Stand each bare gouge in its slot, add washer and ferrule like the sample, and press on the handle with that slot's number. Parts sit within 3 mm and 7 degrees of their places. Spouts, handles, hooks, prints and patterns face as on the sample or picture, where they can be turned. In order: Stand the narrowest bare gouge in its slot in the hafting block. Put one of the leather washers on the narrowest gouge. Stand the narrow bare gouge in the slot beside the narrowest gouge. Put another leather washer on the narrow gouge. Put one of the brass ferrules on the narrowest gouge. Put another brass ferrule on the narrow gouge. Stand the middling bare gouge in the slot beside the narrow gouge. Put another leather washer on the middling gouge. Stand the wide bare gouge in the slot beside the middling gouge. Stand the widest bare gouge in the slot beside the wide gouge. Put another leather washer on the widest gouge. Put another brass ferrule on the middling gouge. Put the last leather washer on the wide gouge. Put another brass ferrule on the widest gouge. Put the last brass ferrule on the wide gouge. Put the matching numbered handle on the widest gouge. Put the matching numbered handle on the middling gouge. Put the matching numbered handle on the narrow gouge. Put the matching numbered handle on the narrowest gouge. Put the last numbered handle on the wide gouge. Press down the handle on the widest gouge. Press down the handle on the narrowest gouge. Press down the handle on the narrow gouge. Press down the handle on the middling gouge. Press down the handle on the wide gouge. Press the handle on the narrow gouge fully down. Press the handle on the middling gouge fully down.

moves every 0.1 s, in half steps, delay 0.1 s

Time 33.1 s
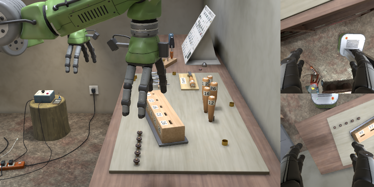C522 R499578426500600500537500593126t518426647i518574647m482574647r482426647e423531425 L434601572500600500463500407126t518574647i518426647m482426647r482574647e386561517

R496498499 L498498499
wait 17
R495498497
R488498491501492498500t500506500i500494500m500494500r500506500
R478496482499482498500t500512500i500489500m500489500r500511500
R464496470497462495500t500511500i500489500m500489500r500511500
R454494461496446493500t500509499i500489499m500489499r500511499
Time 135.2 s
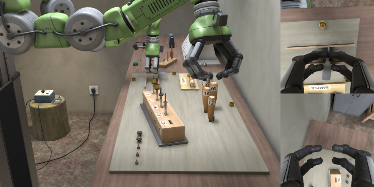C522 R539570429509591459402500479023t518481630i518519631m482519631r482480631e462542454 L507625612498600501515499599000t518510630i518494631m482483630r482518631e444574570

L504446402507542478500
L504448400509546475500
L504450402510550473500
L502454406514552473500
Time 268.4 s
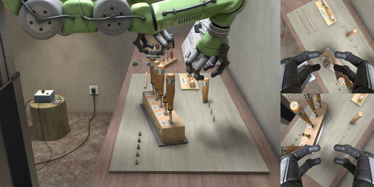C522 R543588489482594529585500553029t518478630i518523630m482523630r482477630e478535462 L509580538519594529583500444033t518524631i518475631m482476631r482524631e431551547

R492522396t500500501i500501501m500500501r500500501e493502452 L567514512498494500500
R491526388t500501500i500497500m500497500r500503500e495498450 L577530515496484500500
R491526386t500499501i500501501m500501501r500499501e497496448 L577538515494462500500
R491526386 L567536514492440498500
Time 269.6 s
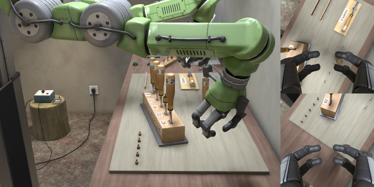C522 R540602429482594529585500553027t518478631i518521631m482521630r482478631e477535434 L545598545483595525586502551035t518525631i518475631m482475631r482525631e481544542

L537526512506458502500
R496498502 L525516509504474500500
Re504510500 L510506503e522480501
hold
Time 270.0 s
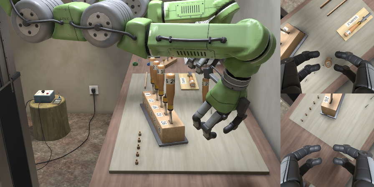C522 R540602429482594529584500553027t518478631i518521631m482521630r482478631e477536434 L552603547474594524568501573035t518525631i518475631m482475631r482525631e492537543

hold
R496496502 L494498500500500498500
hold
hold
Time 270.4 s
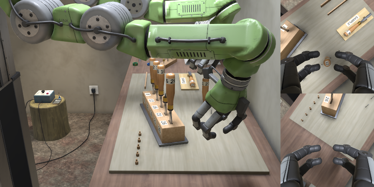C522 R540602429482594529585500553027t518478631i518521631m482521630r482478631e477536434 L552603547475594523568500573035t518525631i518475631m482475631r482525631e491538543

hold
hold
L494496502
R494496504
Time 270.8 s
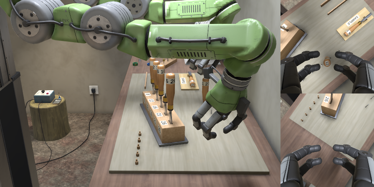C522 R540602429482594529585500553027t518478631i518521631m482521630r482478631e477536434 L552603547475594523568500573035t518525631i518475631m482475631r482525631e491538543

L494496504
hold
hold
hold
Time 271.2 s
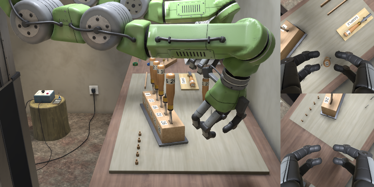C522 R540602429482594529585500553027t518478631i518521631m482521630r482478631e477536434 L552602547475594523568500573035t518525631i518475631m482475631r482525631e491538543

L496508500
L496518500
L496526500
L496528500
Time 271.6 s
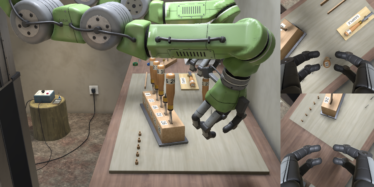C522 R540602429482594529585500553027t518478631i518521631m482521630r482478631e477536434 L552606547475594523568500573035t518525631i518475631m482475631r482525631e491539543

L496526500
L494524500
L494520500
L494516502t500497500i500503500m500503500r500497500
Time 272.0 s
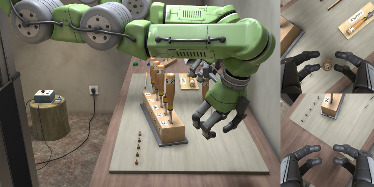C522 R540602429482594529585500553027t518478631i518521631m482521630r482478631e477536434 L552612547475594523568500573035t518525631i518475631m482475631r482525631e492539543

L496508502t500491500i500509500m500508500r500492500
Lt500488500i500512500m500512500r500488500
Lt500498500i500503500m500502500r500498500
Lt500502499i500502498m500502498r500498498
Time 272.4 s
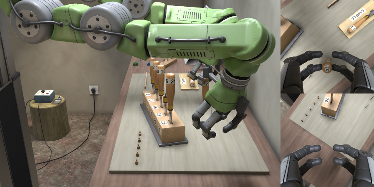C522 R540602429482594529585500553027t518478631i518521631m482521630r482478631e477536434 L553613547475594523568500573017t518516631i518483631m482482631r482518631e493538543

Lt500502498i500503497m500505496r500495496
L494498502t500497497i500506496m500508495r500492495
hold
Lt500495499i500505498m500510497r500490497
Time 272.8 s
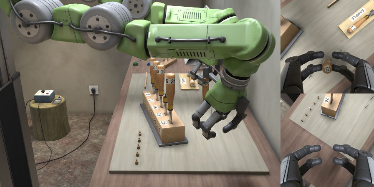C522 R540602429482594529585500553027t518478631i518521631m482521630r482478631e477536434 L553613547475594523568500573013t518516628i518487627m482482629r482518629e493538543

Lt500497500r500491497
hold
Li500501500m500509496
hold
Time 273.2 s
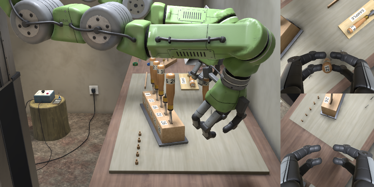C522 R540602429482594529585500553027t518478631i518521631m482521630r482478631e477536434 L553613547475594523568500573007t518513628i518490626m482482630r482518630e493538543

L492490502
L492482502
L494476500
L494474500
L494474500
